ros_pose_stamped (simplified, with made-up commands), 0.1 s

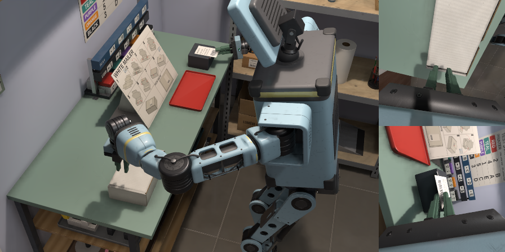R 419 -664 79, 94 28 -21, 22 0 98, 9. L 558 277 147, 3 0 -100, -100 -1 -3, 20. Base. Camera 8 1336 1447, 20 -71 -68, -96 -28 1
right_pose: {position: {x: 0.4193, y: -0.6643, z: 0.0786}, orientation: {x: 0.484, y: 0.608, z: 0.515, w: 0.361}}
right_gripper: {position: 0.0090}
left_pose: {position: {x: 0.5578, y: 0.2765, z: 0.1470}, orientation: {x: -0.710, y: 0.704, z: -0.008, w: 0.010}}
left_gripper: {position: 0.0196}
base: {forward: 0.0000, left: 0.0000, turn_left: 0.000}

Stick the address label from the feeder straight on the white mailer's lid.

right_pose: {position: {x: 0.4193, y: -0.6651, z: 0.0781}, orientation: {x: 0.484, y: 0.608, z: 0.515, w: 0.362}}
right_gripper: {position: 0.0003}
left_pose: {position: {x: 0.5584, y: 0.2769, z: 0.1477}, orientation: {x: -0.709, y: 0.705, z: -0.007, w: 0.012}}
base: {forward: 0.0000, left: 0.0001, turn_left: 0.000}
